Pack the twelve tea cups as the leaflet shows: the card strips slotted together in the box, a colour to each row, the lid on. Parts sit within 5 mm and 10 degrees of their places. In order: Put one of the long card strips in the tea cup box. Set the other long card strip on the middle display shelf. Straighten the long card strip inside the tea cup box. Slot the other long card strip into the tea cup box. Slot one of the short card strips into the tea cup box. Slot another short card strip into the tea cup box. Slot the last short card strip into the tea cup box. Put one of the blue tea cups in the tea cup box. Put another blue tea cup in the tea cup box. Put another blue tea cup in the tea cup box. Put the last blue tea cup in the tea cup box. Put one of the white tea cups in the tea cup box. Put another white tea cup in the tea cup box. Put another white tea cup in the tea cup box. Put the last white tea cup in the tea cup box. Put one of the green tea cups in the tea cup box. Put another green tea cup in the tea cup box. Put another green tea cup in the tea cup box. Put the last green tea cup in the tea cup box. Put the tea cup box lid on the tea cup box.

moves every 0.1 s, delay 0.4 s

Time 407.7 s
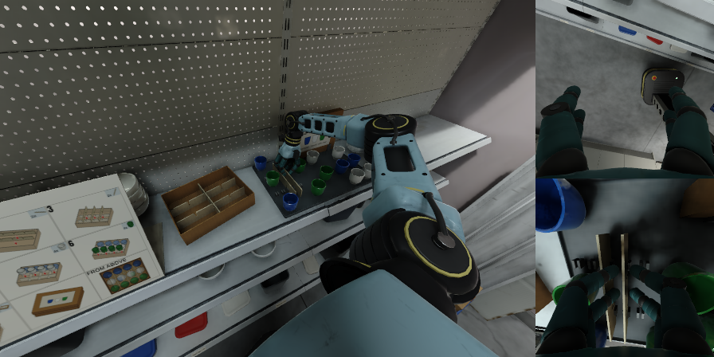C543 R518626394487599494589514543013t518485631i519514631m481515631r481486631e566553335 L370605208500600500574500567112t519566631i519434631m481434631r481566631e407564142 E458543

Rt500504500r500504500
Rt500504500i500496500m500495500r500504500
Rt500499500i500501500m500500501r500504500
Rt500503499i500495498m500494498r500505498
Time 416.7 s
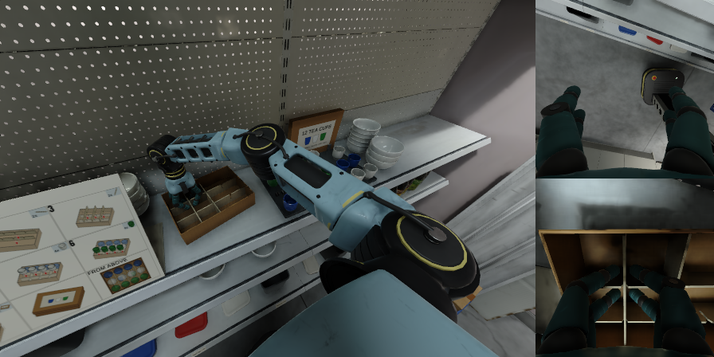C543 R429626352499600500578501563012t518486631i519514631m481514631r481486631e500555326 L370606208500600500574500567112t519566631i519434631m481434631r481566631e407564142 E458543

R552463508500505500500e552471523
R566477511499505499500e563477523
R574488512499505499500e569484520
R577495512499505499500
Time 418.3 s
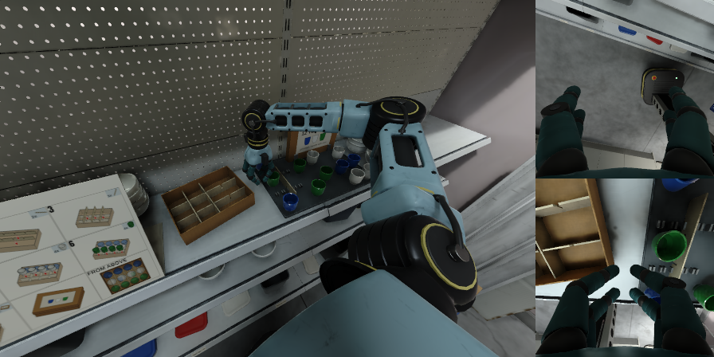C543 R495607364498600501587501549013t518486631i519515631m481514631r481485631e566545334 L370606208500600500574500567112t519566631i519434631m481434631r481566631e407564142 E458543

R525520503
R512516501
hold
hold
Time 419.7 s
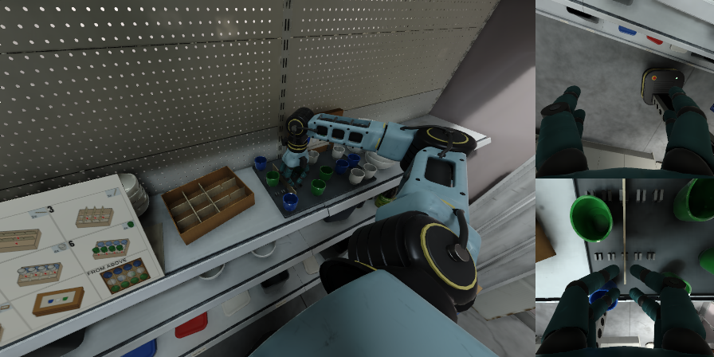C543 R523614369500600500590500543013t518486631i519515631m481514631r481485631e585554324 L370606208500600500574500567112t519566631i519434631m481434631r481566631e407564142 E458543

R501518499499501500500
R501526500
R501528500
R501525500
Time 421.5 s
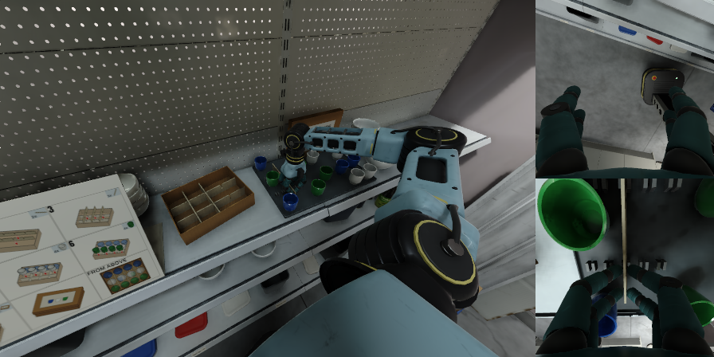C543 R522626369500600499591500542004t518490631i519510631m481510631r481491632e583555325 L370606208500600500574500567112t519566631i519434631m481434631r481566631e407564142 E458543

Rt500511494i500484491m500483491r500517490
Rr500516492
Rm500484492
hold
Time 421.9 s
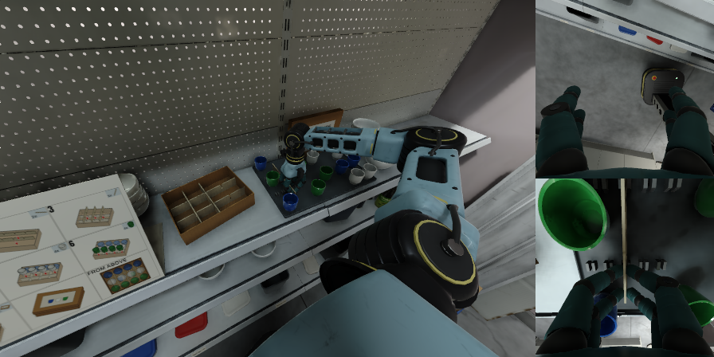C543 R522626369500600499591500542000t518493631i519508631m481509631r481493631e583555325 L370606208500600500574500567112t519566631i519434631m481434631r481566631e407564142 E458543

R500495499
R500487499
R500475499
R500463499
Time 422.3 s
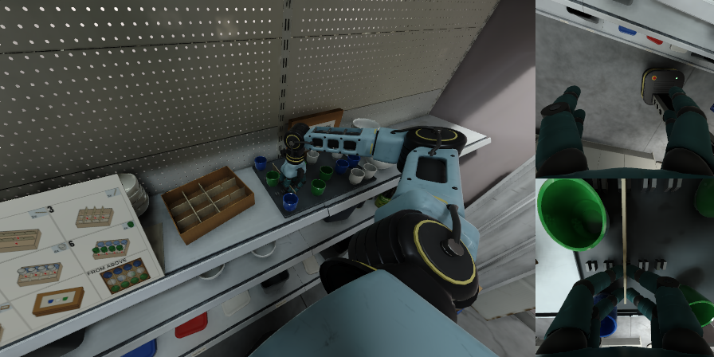C543 R522626369500600499591500542000t518494630i519507631m481508631r481494631e583555325 L370606208500600500574500567112t519566631i519434631m481434631r481566631e407564142 E458543

R497453498500499500500
R490445497499497499500
R478445493498495499500
R463451489497493498500e472478518
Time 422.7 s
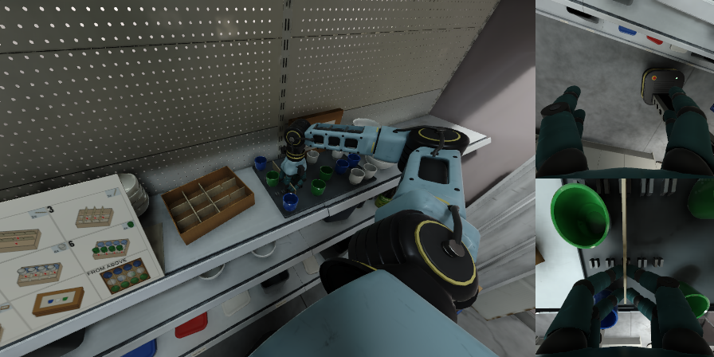C543 R522621369500600499591500542000t518494630i519507631m481508631r481494631e584555325 L370606208500600500574500567112t519566631i519434631m481434631r481566631e407564142 E458543

R449464484497492498500e463474522
R439478482497492498500e455472523
R435489480497492498500e449475522
R433495479497492499500e444478520
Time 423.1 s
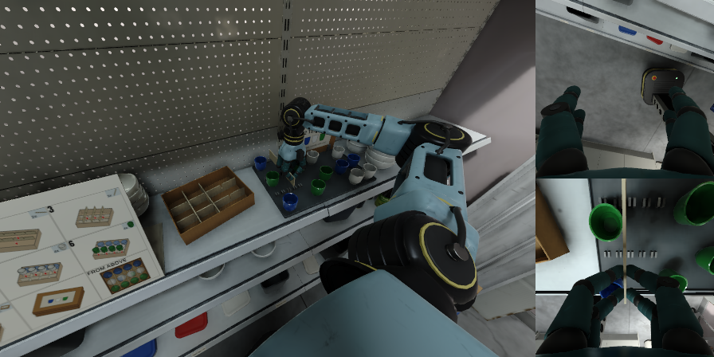C543 R519607368500600499590500544000t518494630i519507631m481508631r481494631e582553326 L370606208500600500574500567112t519566631i519434631m481434631r481566631e406564142 E458543

R433498478497493499500
R433500478497493499500
R437503479498493499500
R443506481498494500500
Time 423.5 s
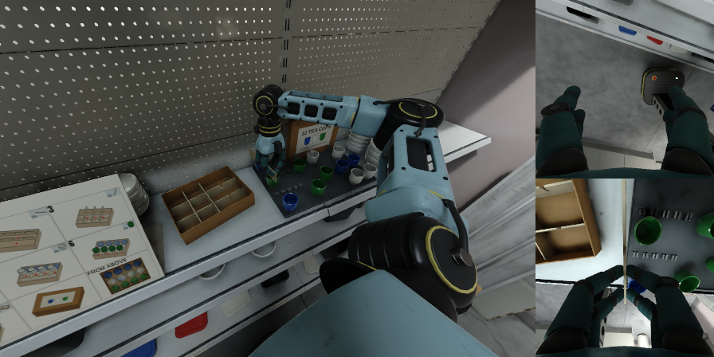C543 R499598362503600496585499553000t518494630i519507631m481508631r481494631e570545333 L370606208500600500574500567112t519566631i519434631m481434631r481566631e407564142 E458543

R455511485499495500500
R472516490499497501500
R486516495
R495511498
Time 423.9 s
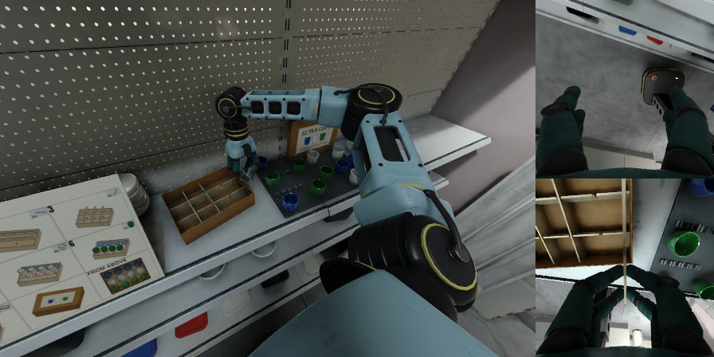C543 R479598356506600493580499560000t518494630i519507631m481508631r481494631e551540337 L370606208500600500574500567112t519566631i519434631m481434631r481566631e407564142 E458543

hold
hold
hold
hold
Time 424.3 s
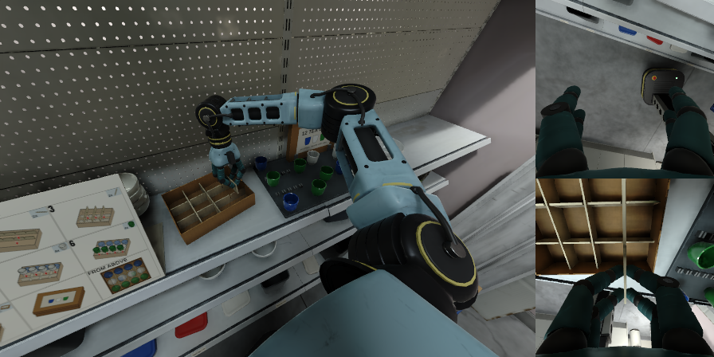C543 R470602353507599492578500562000t518494630i519507631m481508631r481494631e541540338 L370606208500600500574500567112t519566631i519434631m481434631r481566631e407564142 E458543

R500506500
R500513500500500501500
R500517499
R501517499
R501514500
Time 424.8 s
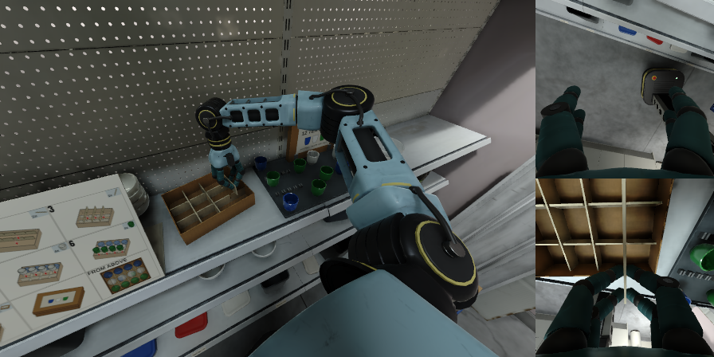C543 R469603353506600492578500562000t518494630i519507631m481508631r481494631e540541338 L370606208500600500574500567112t519566631i519434631m481434631r481566631e407564142 E458543

R500511501
R499508503
R498505504t500509496r500516492
R498503503501500501500
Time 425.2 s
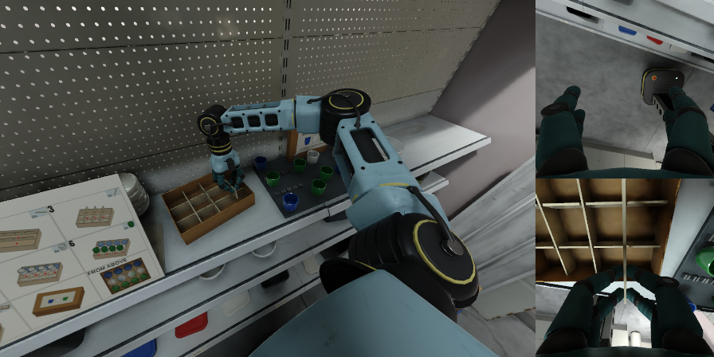C543 R469608353505600492578501562000t518494630i519507631m481508631r481494631e540542339 L370606208500600500574500567112t519566631i519434631m481434631r481566631e407564142 E458543

R500504501502500501500e498499500
R502506499503500503500e503498500
R503509498504500504500
R503511497505500504500
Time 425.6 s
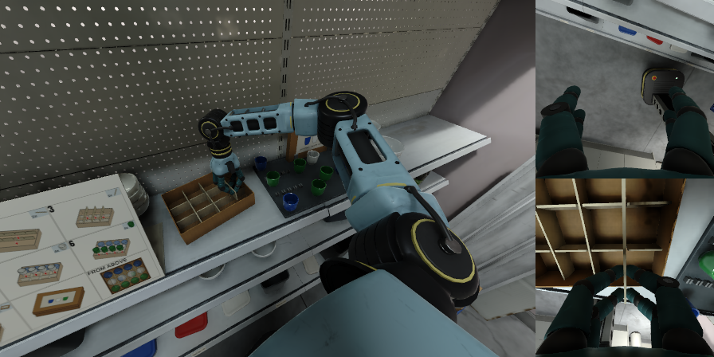C543 R468611354505600492578501562000t518494630i519507631m481508631r481494631e539544339 L370606208500600500574500567112t519566631i519434631m481434631r481566631e407564142 E458543

R504514497505500504500
R503517497504500503500
R502520498
R502523499
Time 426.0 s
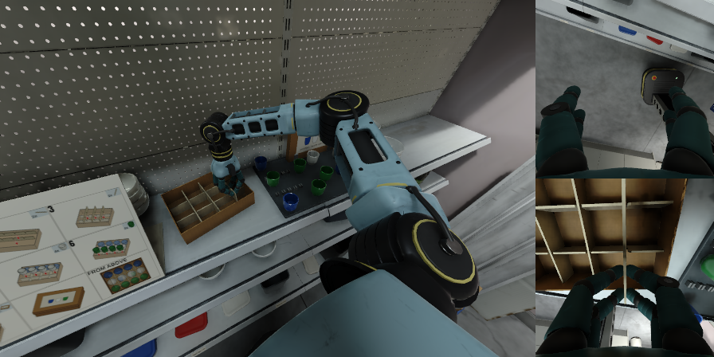C543 R468613354503600495578501562000t518494630i519507631m481508631r481494631e540543339 L370606208500600500574500567112t519566631i519434631m481434631r481566631e407564142 E458543

R501526500
R501524500
R501519499
hold
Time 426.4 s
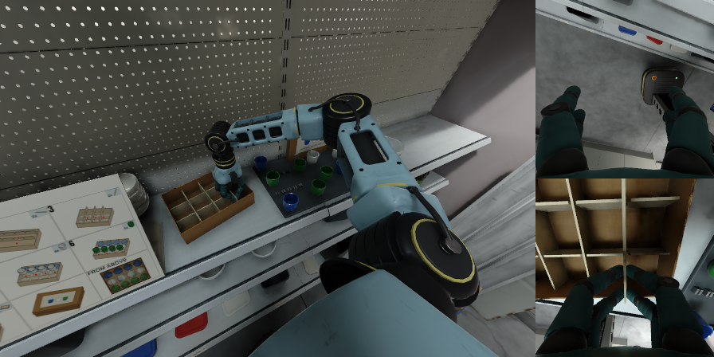C543 R468618353500600499578501562000t518494630i519507631m481508631r481494631e542545339 L370606208500600500574500567112t519566631i519434631m481434631r481566631e407564142 E458543

R501505499
hold
hold
hold
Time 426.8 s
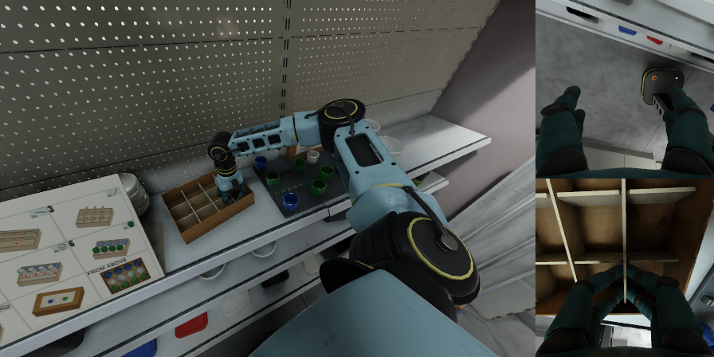C543 R468626353500600499578501562000t518494630i519507631m481508631r481494631e541548339 L370606208500600500574500567112t519566631i519434631m481434631r481566631e407564142 E458543

Rt500504498i500492496m500492496r500508496
Rt500499500i500499500m500500501r500499500
Rt500498500i500502500m500502500r500498500
Rt500496500i500504500m500504500r500496500
Rt500494500i500506500m500506500r500493500
Rm500505500
Ri500503500m500503500r500496500
Ri500501500
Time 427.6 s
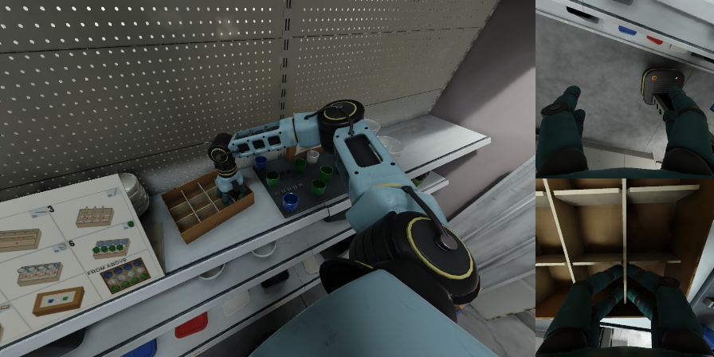C543 R468626353500600500578501562002t518492631i519509631m481510631r481492631e540548340 L370606208500600500574500567112t519566631i519434631m481434631r481566631e407564142 E458543

hold
hold
R502494500
R502484500
R502471500502498501500
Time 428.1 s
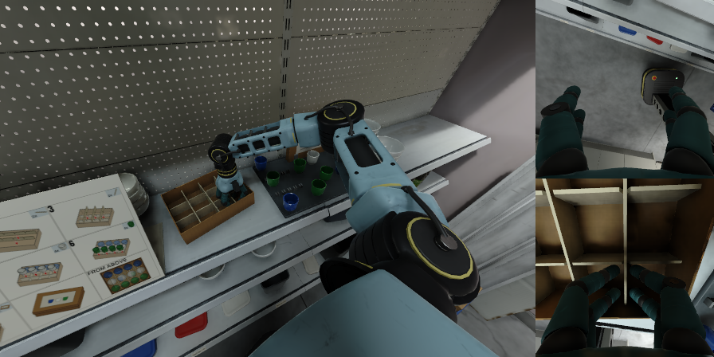C543 R468627353500600499578501562012t518486631i519514631m481515631r481486631e540548340 L370606208500600500574500567112t519566631i519434631m481434631r481566631e407564142 E458543

R502459500505495502500
R504451506509491504500
R507447515513487505500e523480495
R513450529515484507500e529484494
R518460542516482508500
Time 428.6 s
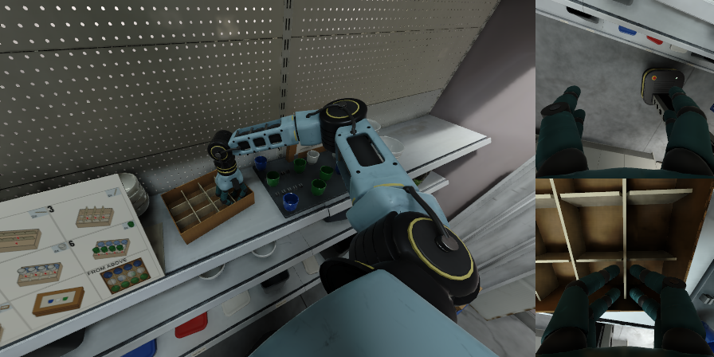C543 R468623353499600500578501562012t518486631i519514631m481515631r481485631e542547339 L370606208500600500574500567112t519566631i519434631m481434631r481566631e407564142 E458543

R522472552516482509500
R524483559516482510500
R525491562516482511500
R526497563515482512500
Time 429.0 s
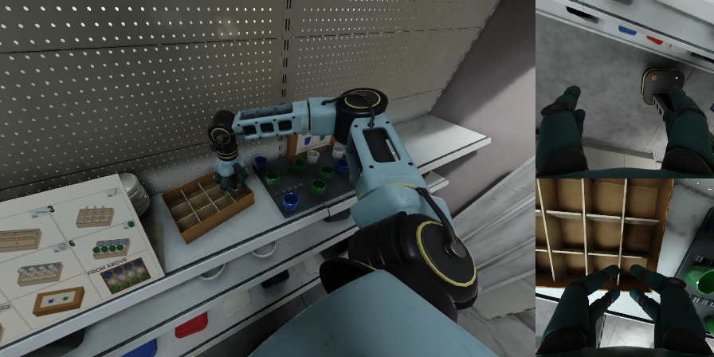C543 R470607358493599511570497571012t518486631i519514631m481515631r481485631e549541338 L370606208500600500574500567112t519566631i519434631m481434631r481566631e407564142 E458543

R527502563515482513500
R527507562514483514500
R524515554512484513500
R518525541510487511500
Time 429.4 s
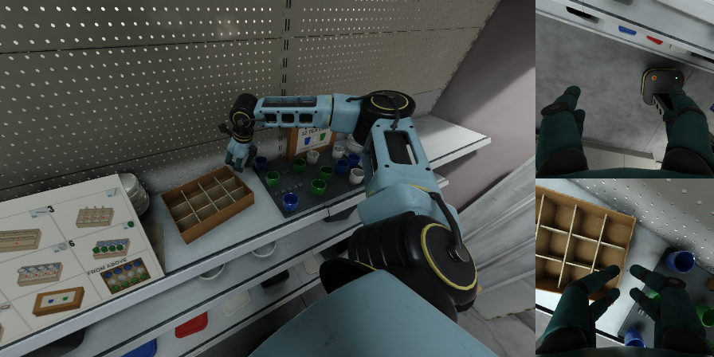C543 R476600375479595525555491583012t518486631i519514631m481515631r481485631e560543336 L370606208500600500574500567112t519566631i519434631m481434631r481566631e407564142 E458543

R512530526508491508500
R507529513505495505500
R504523505
hold
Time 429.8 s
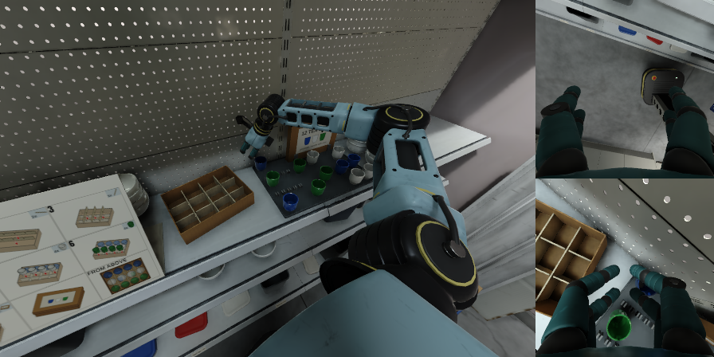C543 R483601394460586532540485590012t518486631i519514631m481515631r481485631e568548334 L370606208500600500574500567112t519566631i519434631m481434631r481566631e407564142 E458543

hold
hold
hold
hold
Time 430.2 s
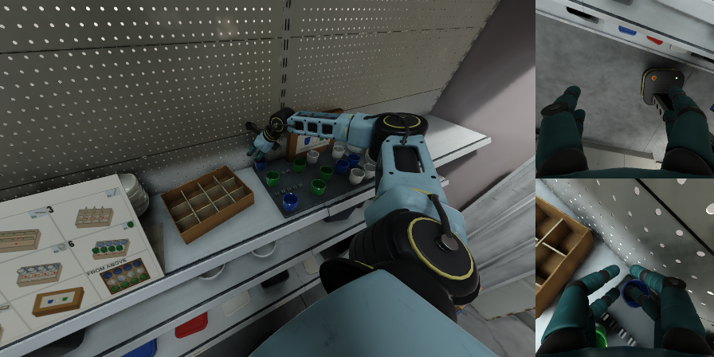C543 R485610401452581533534482592012t518486631i519514631m481515631r481485631e569552333 L370606208500600500574500567112t519566631i519434631m481434631r481566631e407564142 E458543

hold
R502510499
R504519499
R504524499500499501500e496503501
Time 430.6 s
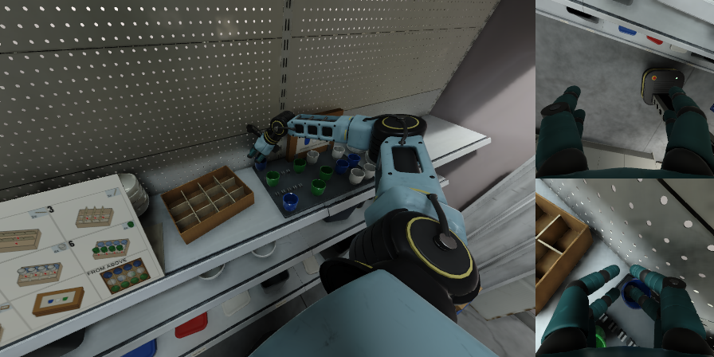C543 R485612401452581534534482592012t518486631i519514631m481515631r481485631e569553334 L370606208500600500574500567112t519566631i519434631m481434631r481566631e407564142 E458543

R503522499
R501515499
hold
hold
R501500499
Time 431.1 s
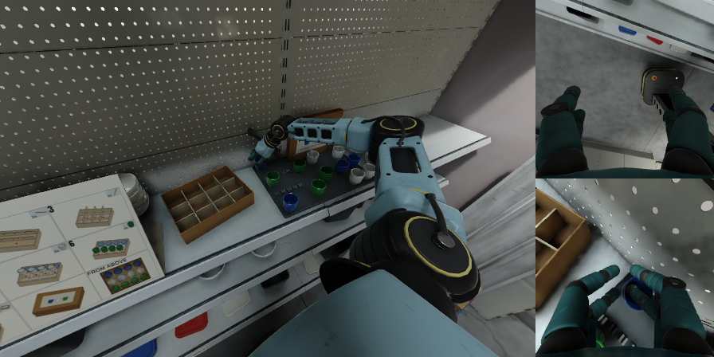C543 R486616401451581533534482592012t518486631i519514631m481515631r481485631e569554334 L370606208500600500574500567112t519566631i519434631m481434631r481566631e407564142 E458543

hold
hold
Rt500503500i500497500m500487495r500513495
hold
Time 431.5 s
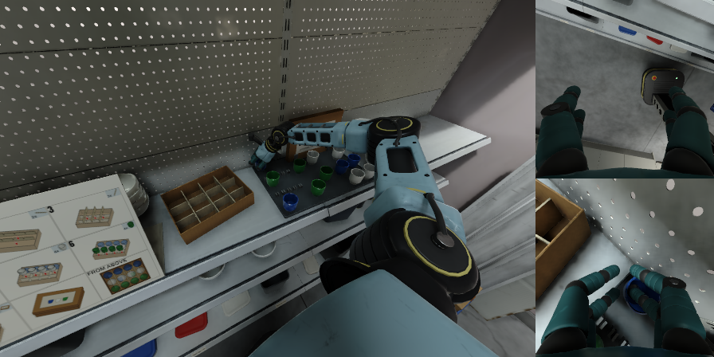C543 R486620401451580533533482593012t518486631i519514631m481515631r481485631e568554334 L370606208500600500574500567112t519566631i519434631m481434631r481566631e407564142 E458543

R501499499i500497500m500489496r500511496
Rm500488496r500510496
Rm500487494r500513494
Rm500486493r500514493
Rm500484491r500515492
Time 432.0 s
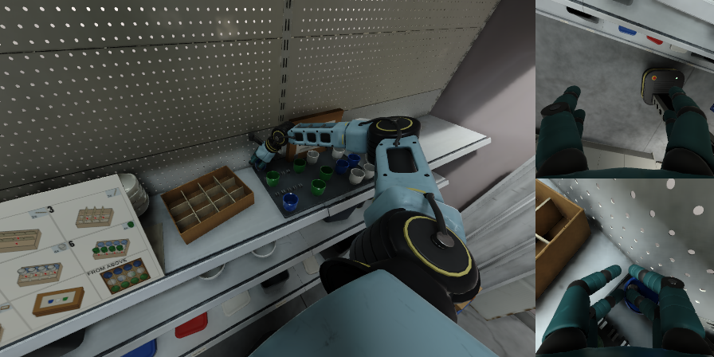C543 R486620401451580533533482593008t518488631i519513631m481508629r481492629e568554334 L370606208500600500574500567112t519566631i519434631m481434631r481566631e407564142 E458543

Rr500516491
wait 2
R501491499
R501482499
R500469499
R499460498
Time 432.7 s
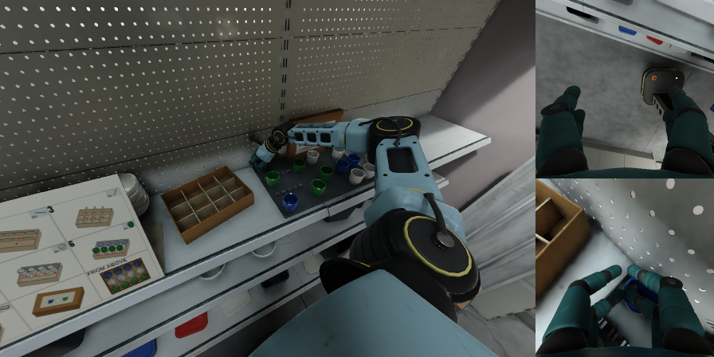C543 R486620401451580533533482593006t518489631i519511631m481507629r481493629e568554334 L370606208500600500574500567112t519566631i519434631m481434631r481566631e407564142 E458543

R492451494500498500500
R484448488500495499500
R470454479500492500500
R458466471500491500500
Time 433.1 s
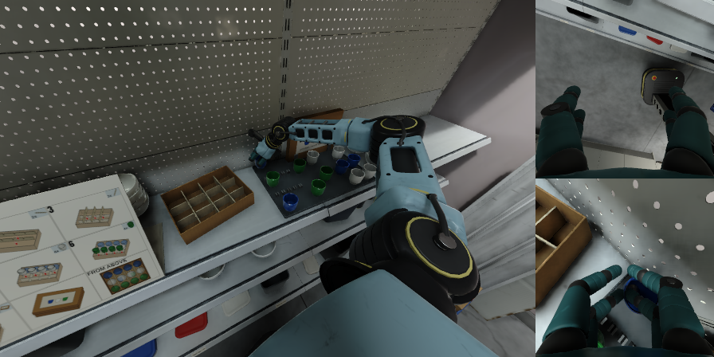C543 R486614401451580533533482593006t518489631i519511631m481507629r481493629e569553333 L370606208500600500574500567112t519566631i519434631m481434631r481566631e407564142 E458543

R449480465500490500500e477488508
R445490463500490500500e472488509
R444497462500490500500e469490509
R446501462500491500500e466492509
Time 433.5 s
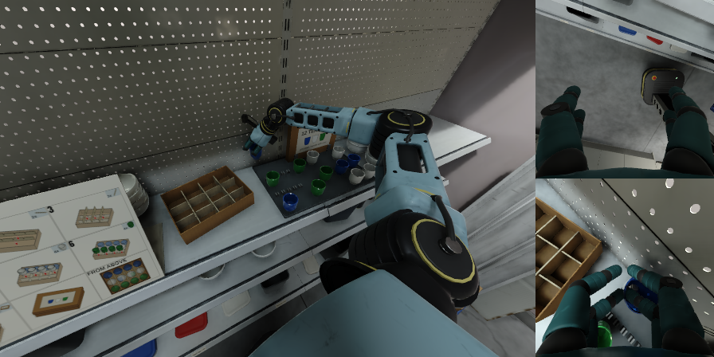C543 R482601398449580531529482594006t518489631i519511631m481507629r481493629e569550333 L370606208500600500574500567112t519566631i519434631m481434631r481566631e407564142 E458543

R452507466500492500500e467496508
R461514472500493501500e472498506
R475519482e481502504
R488520490e488505503
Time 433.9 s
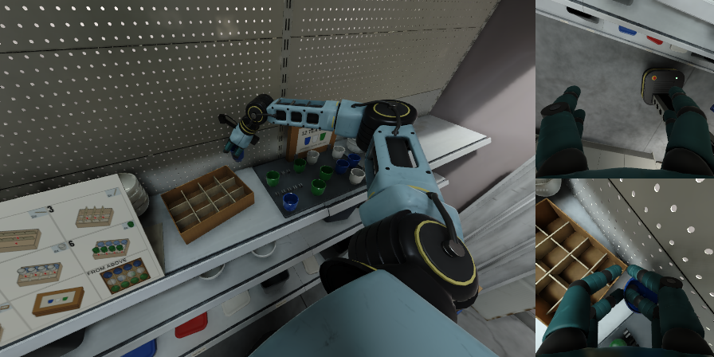C543 R463596386447581525518482597006t518489631i519511631m481507629r481493629e562546336 L370606208500600500574500567112t519566631i519434631m481434631r481566631e407564142 E458543

R496515495
hold
R501502499
hold
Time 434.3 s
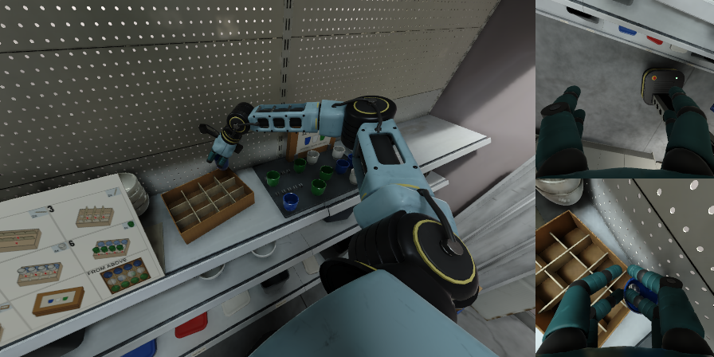C543 R451601378445581521511482598006t518489631i519511631m481507629r481493629e553545338 L370606208500600500574500567112t519566631i519434631m481434631r481566631e407564142 E458543

hold
hold
hold
hold
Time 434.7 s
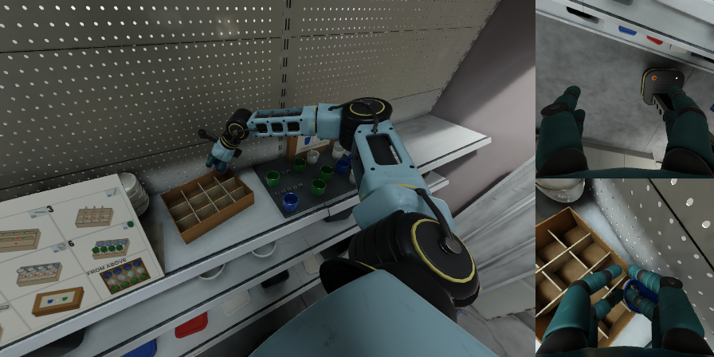C543 R450603377444580521511482598006t518489631i519511631m481507629r481493629e552546338 L370605208500600500574500567112t519566631i519434631m481434631r481566631e407564142 E458543

R502499500
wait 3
R502512499
R502525499
R502536499
R501539499
R502536499501499499500
R502528498
